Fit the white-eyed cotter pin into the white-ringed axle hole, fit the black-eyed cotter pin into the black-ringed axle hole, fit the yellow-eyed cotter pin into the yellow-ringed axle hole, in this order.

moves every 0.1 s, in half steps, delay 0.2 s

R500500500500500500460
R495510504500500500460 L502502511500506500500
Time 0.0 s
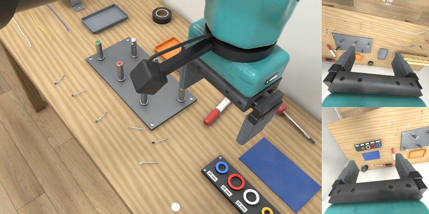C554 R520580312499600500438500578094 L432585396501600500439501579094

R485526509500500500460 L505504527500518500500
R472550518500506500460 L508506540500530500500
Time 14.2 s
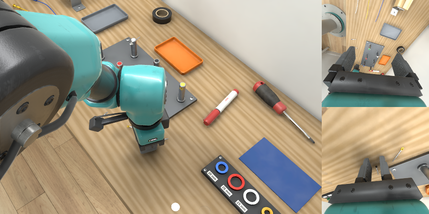C554 R495660343500600500467500594023 L440590436500600500568500574094

hold
hold
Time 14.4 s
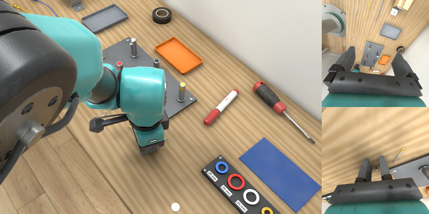C554 R495660343500600500467500594023 L440590436500600500568500574094

hold
hold
R500502500500500500477
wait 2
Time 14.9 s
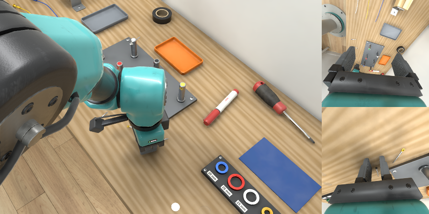C554 R495660343500600500467500594021 L440590436500600500568500574094

hold
hold
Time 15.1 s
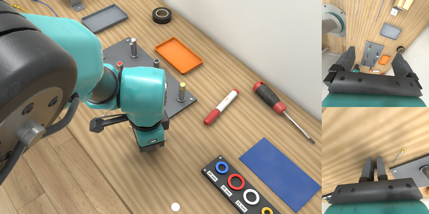C554 R495660343500600500467500594005 L440590436500600500568500574094

hold
hold
hold
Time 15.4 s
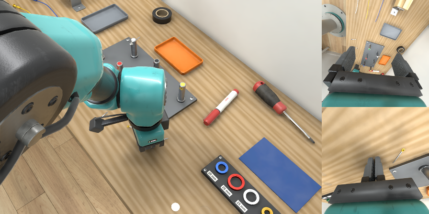C554 R495660343500600500467500594004 L440590436500600500568500574094

R501484503
R499464509
R495442527500498500500
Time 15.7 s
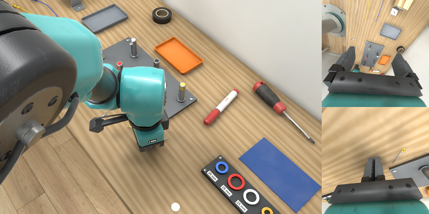C554 R494660343500600500467500594004 L440590436500600500568500574094

R490432550500496500500
R484434570500492500500
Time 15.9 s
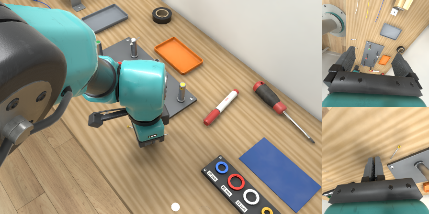C554 R494654345500600500466500594004 L440590436500600500568500574094

R479448582500490500500
R474462590500490500500
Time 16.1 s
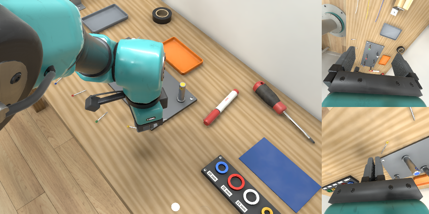C554 R493648351500600500465500594004 L440590436500600500568500574094

R470474592500490500500
R468488591500490500500
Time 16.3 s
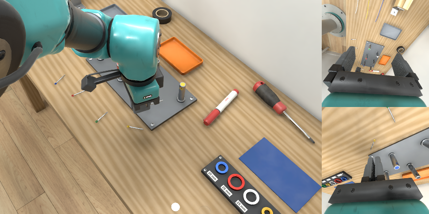C554 R490642363500600500460500592004 L440590436500600500568500574094

R469500590500492500500
R478512580500494500500
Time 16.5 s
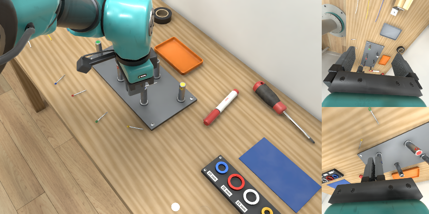C554 R486640372500600500457500590004 L440590436500600500568500574094

R493522560501496498500
R503524537
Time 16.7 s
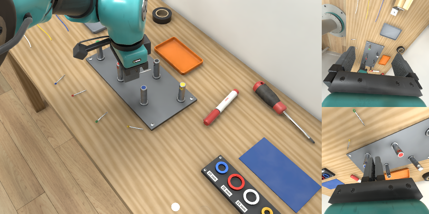C554 R483641381500600499454500589004 L440590436500600500568500574094

R508522517
R508512505
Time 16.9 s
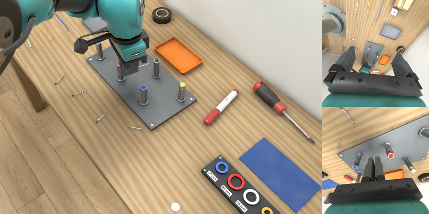C554 R483644386500600500454500589004 L440590436500600500568500574094

hold
hold
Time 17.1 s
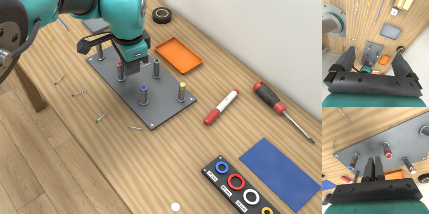C554 R484645387500600500454500589004 L440590436500600500568500574094

hold
hold
hold
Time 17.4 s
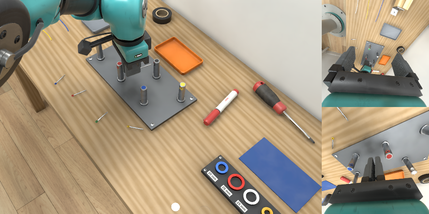C554 R484645387500600500454500589004 L440590436500600500568500574094

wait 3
R503502502
R507502504
R507502504
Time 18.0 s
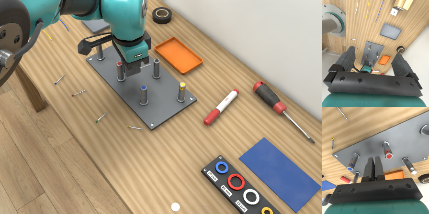C554 R485645387500600500454500589004 L440590436500600500568500574094

R505502503
R503502502
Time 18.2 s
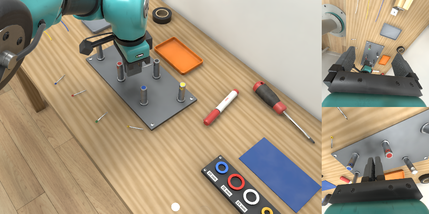C554 R485646387500600500454500589004 L440590436500600500568500574094

R503502502
R504502500
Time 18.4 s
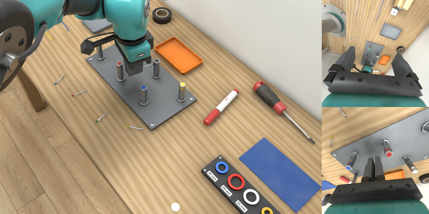C554 R486646387500600500454500589004 L440590436500600500568500574094

R504502500
hold
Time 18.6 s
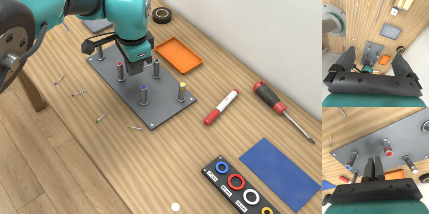C554 R486646388500600500454500589004 L440590436500600500568500574094

hold
hold
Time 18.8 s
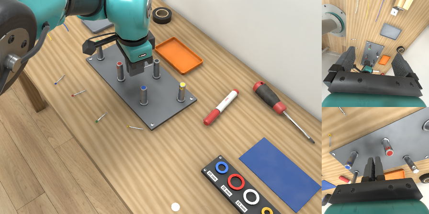C554 R487646388500600500454500589004 L440590436500600500568500574094

R508498505
R515498510
R520500510
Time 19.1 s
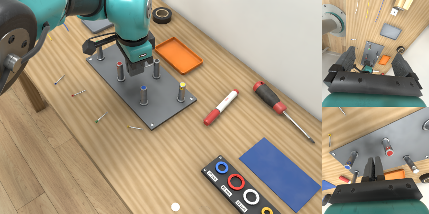C554 R487646388500600500454500589004 L440590436500600500568500574094

R522500509
R524500511
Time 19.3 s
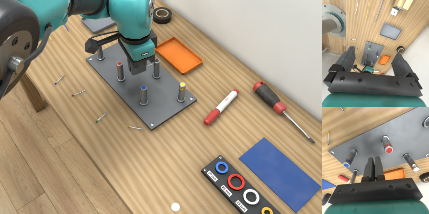C554 R488646389500600500454500589004 L440590436500600500568500574094

R521500511
R520500510
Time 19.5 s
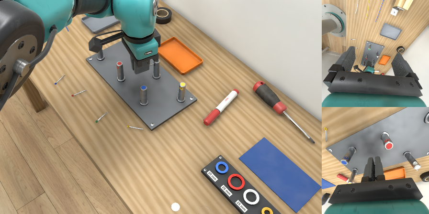C554 R490646390500600500454500589004 L440590436500600500568500574094

R516500508
hold
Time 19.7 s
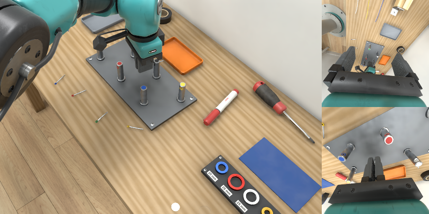C554 R493646391500600500454500589004 L440590436500600500568500574094

hold
R506500502501500498519
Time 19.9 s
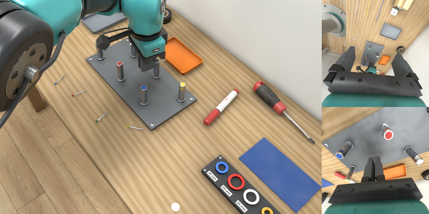C554 R494646392499600500454500589004 L440590436500600500568500574094

R503500502
R502500501
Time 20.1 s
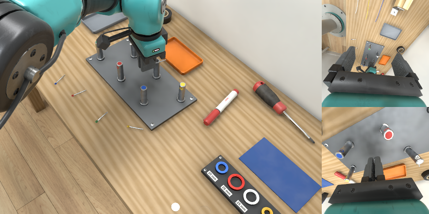C554 R494646392499600499454500589004 L440590436500600500568500574094

R496500500
hold
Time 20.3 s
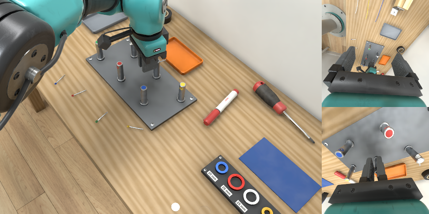C554 R494646392500600500454500589019 L440590436500600500568500573094

hold
hold
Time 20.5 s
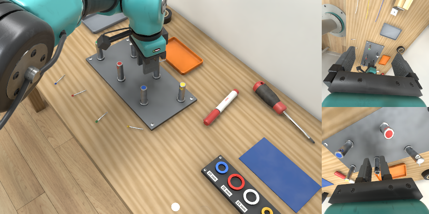C554 R494646392500600500454500589023 L440590436500600500568500574094

R489488491
R480476480500504500500
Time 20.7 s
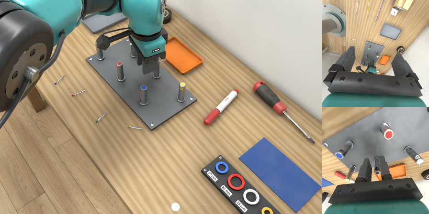C554 R494646392500600500454500589023 L440590436500600500568500574094

R473470464500516500500
R471478449500528500500
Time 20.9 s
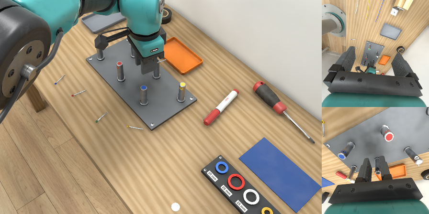C554 R491643389500600500455500589023 L440590436500600500568500574094

R474484441500532500500
R480494442500534500500
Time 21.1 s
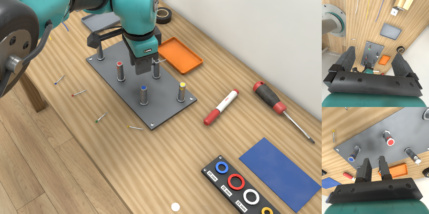C554 R488641384500600500464500593023 L440590436500600500568500574094

R484500447500534500500
R484504450499534502500
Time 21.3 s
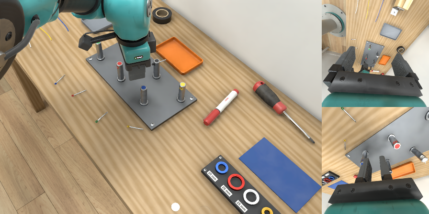C554 R486640378501600500476500597023 L440590436500600500568500574094

R486510451499534502500
R486516451500536500500
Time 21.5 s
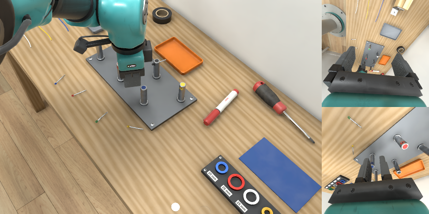C554 R485640374501600500486500599023 L440590436500600500568500574094

R485526453500534500500
R484534454502532501500
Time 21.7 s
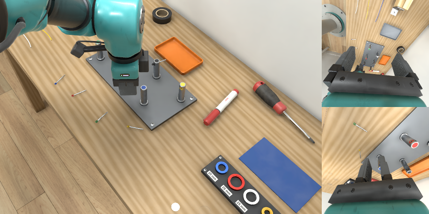C554 R483642368500600500499500600023 L440590436500600500568500574094

R485544460502528501500
R487544468500522500500
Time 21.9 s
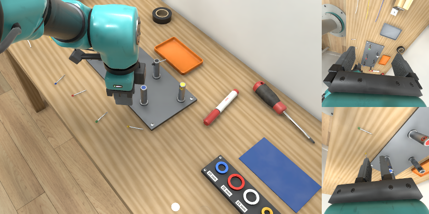C554 R481646362500600500515500599023 L440590436500600500568500574094

R491538477499512502500
R495526485
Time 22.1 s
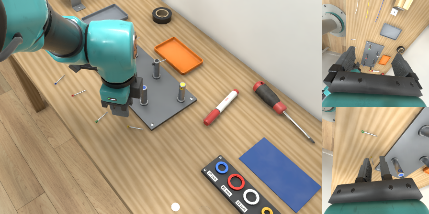C554 R480651358500600500523500597023 L440590436500600500568500574094

R498514492
hold
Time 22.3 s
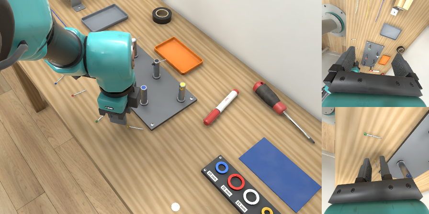C554 R479654356500600500525500597023 L440590436500600500568500574094

hold
hold
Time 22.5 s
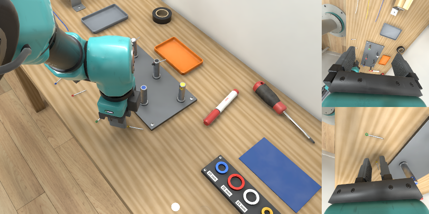C554 R479654356500600500525500597023 L440590436500600500568500574094

hold
R500512500500494500500
R500524500500490500500
R501528498500492500500
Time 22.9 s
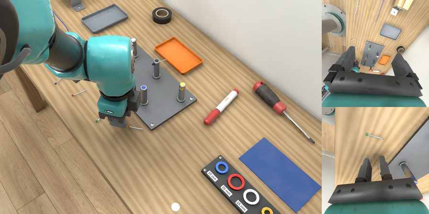C554 R479654356500600500525500597023 L440590436500600500568500574094

R499524497
R500516500
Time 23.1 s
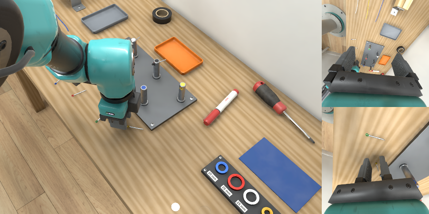C554 R479657356500600500520500598023 L440590436500600500568500574094

R500510500
R500506500
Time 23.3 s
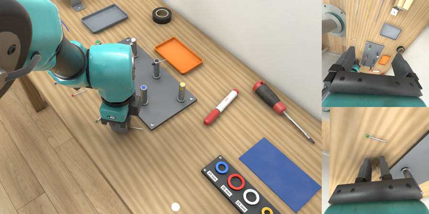C554 R479660356500600500520500598023 L440590436500600500568500574094

hold
hold
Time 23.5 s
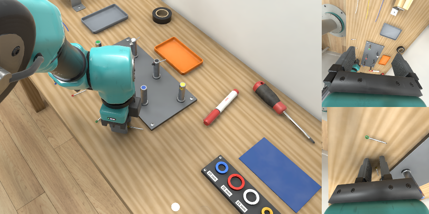C554 R479660356500600500520500598023 L440590436500600500568500574094

hold
hold
R500502500500500500477
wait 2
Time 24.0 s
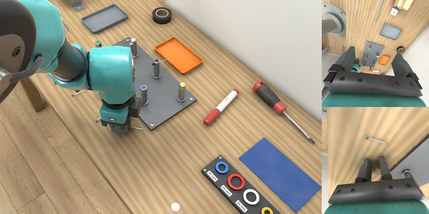C554 R479660356500600500520500598023 L440590436500600500568500574094

hold
hold
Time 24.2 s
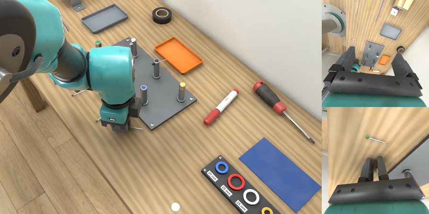C554 R479660356500600500520500598006 L440590436500600500568500574094

hold
hold
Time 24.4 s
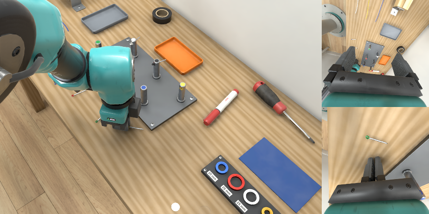C554 R479660356500600500520500598004 L440590436500600500568500574094

hold
R504482500
R507464500500496500500
R513460501500484500500
